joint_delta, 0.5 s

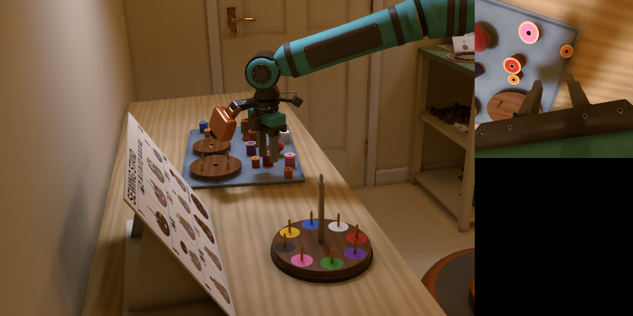R joints 41 8 100 0 73 -41, 565 -432 75, 0 1 -100, 0 100 1, 42. Camera 1229 633 601, -44 -81 -39, -87 50 -6

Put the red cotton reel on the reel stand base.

R546509479500512454500
